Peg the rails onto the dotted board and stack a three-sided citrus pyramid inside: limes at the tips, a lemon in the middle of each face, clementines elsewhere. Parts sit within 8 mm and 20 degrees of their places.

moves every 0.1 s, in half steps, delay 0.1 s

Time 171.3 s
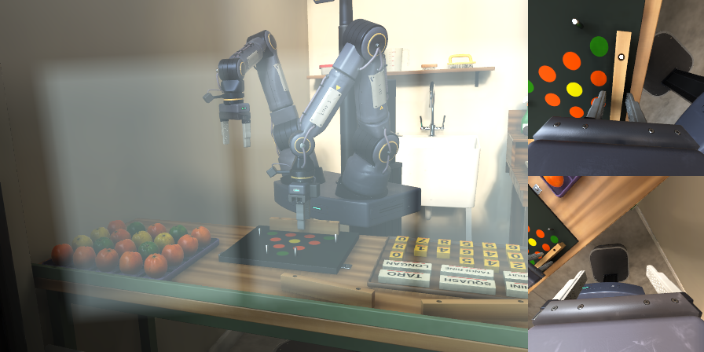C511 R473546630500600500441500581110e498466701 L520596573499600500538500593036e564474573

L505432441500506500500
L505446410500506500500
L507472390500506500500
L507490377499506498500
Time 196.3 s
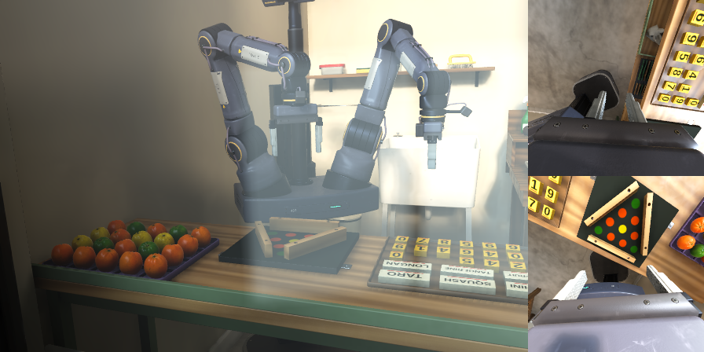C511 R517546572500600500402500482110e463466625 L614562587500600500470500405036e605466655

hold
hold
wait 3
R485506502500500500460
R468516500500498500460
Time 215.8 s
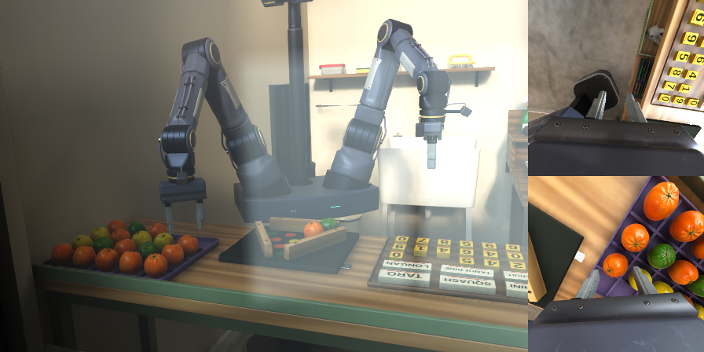C511 R443588544500600500404500472062e454477602 L614562587500600500470500405036e605466655

R499516503
R501532502500500500496
R502540503
R501536502
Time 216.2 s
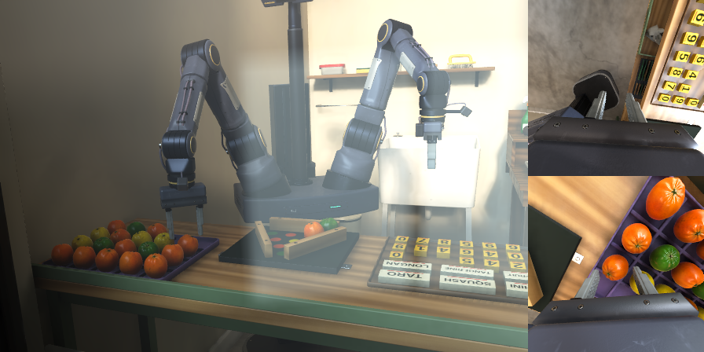C511 R443592544500600500404500472062e454479600 L614562587500600500470500405036e605466655

R499522503
R499506503500500500496
R501498502
R501498502500500500496
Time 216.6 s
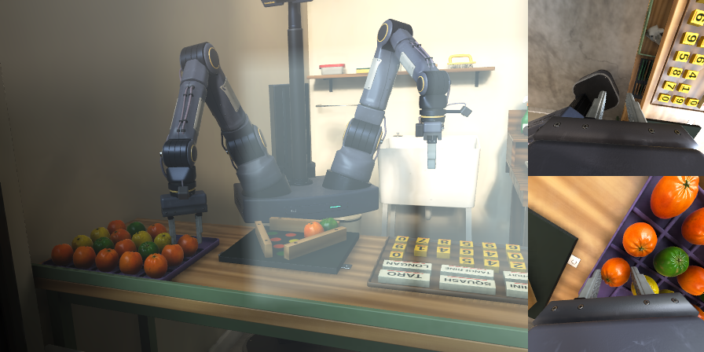C511 R443596544500600500404500472054e453481597 L614562587500600500470500405036e605466655

R501498502
R501498502500500500496
R501496502
R501484502497500499496
R501470502497498499500
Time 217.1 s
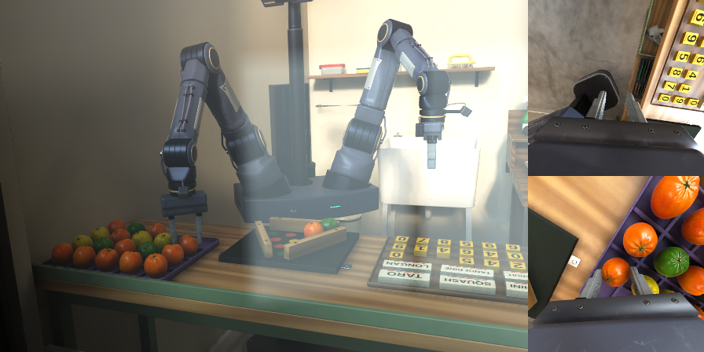C511 R443596544500600500404500472051e453481597 L614562587500600500470500405036e605466655

R509448504500494500500
R526434508500490500500
R560434516500486500500
R592448524500486500500
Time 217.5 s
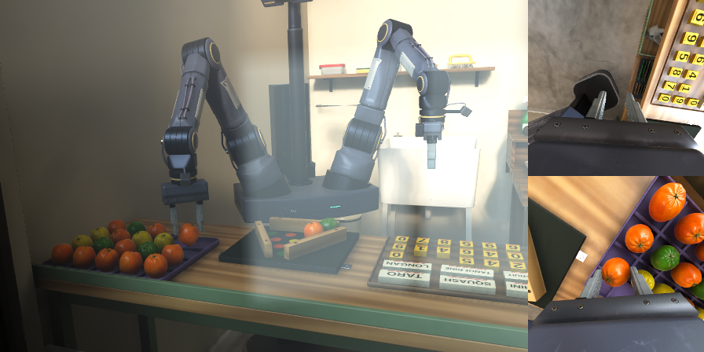C511 R446587544500600499405500469051e454477603 L613562586500600500470500405036e605466655

R614464527501486502500
R618478530502486499500
R621486530502484499500
R622488529500484500500
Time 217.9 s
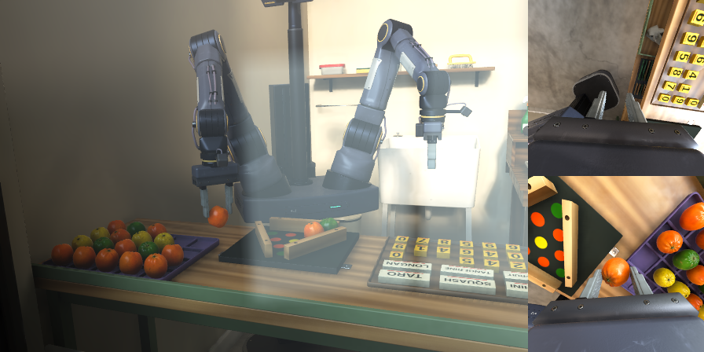C511 R467579549500600500409499459051e459472611 L614562587500600500470500405036e605466655

R620490529500486500500
R622492529499486498500
R621494530501486497500
R621498530502486499500
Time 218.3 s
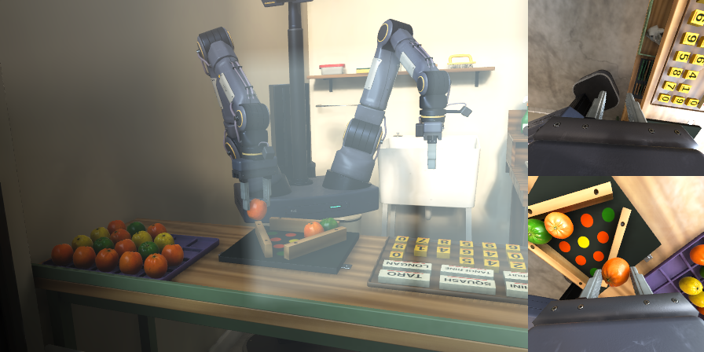C511 R492577555499600500414499449051e465470611 L614562587500600500470500405036e605466655

R613506528500486500500
R606516525499486498500
R581532521499490498500
R552546514500494500500
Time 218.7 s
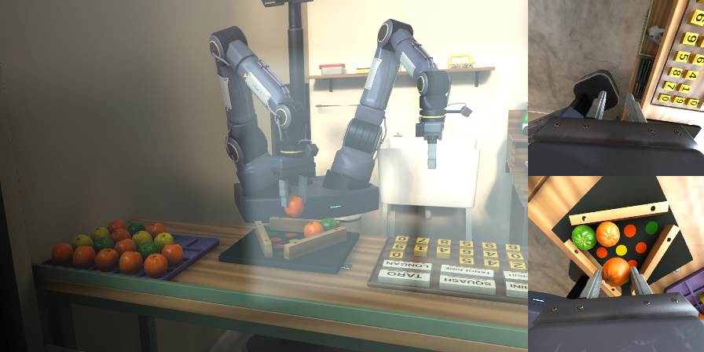C511 R516578561500600500419499441051e475471606 L614562587500600500470500405036e605466655

R526552508
R508544502
R499536503
R498528501
